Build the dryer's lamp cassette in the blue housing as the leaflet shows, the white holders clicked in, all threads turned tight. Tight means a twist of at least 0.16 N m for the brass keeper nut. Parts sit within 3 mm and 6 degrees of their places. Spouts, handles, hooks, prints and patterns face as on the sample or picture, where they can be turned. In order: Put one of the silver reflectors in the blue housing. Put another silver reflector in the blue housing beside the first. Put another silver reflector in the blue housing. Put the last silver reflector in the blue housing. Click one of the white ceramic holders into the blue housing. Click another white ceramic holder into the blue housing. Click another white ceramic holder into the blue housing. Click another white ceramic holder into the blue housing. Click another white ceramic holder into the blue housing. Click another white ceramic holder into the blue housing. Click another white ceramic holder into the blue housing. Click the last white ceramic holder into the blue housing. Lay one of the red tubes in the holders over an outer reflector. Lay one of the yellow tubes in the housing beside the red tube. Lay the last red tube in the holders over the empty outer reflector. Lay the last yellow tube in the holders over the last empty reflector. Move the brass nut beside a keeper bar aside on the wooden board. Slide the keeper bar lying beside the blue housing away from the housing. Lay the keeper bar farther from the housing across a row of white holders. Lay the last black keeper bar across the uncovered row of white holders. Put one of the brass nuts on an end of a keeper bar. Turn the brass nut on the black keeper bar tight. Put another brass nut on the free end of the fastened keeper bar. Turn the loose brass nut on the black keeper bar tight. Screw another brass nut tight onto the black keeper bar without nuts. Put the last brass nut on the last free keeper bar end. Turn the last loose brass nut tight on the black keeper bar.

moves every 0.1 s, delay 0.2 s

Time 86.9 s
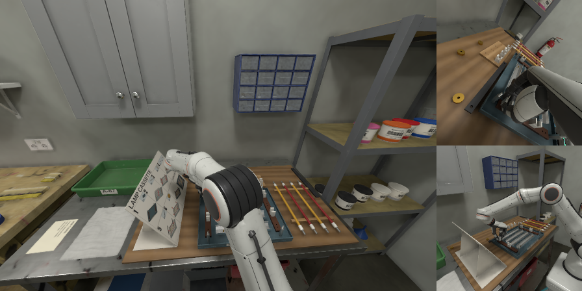C528 R489653396501600501599499510009t522551676i533582678m510581677r486561579l469560572e509555305 E495528

R500512499
R500513499
R500511499t504535485i497482493
hold
hold
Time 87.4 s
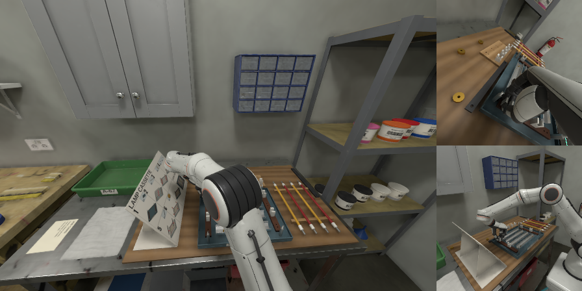C527 R488655396501600502599499510009t521551676i533581678m510581677r486561579l469560572e509556306 E495528

R501508500
R501504500
R500501500
R500498500
R501497499
hold
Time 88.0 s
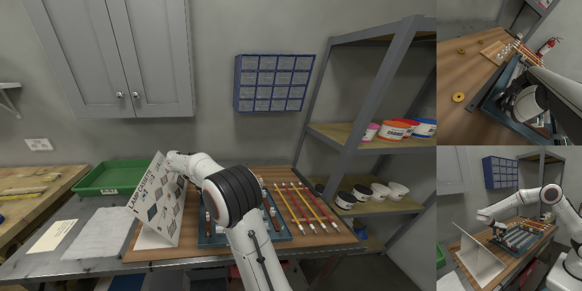C528 R489654396501600501599499510009t522551676i532582678m510581677r486561579l469560572e509556305 E495528

hold
R501498500t502519494i499490497m499491496
R501499500t501500500i500499500m500499500
Rt500499500i500501500m500501500
Rt500499500i499502500m500502500
Rt500499499i499502499m500502499
Rt500498500i500503500m500503500
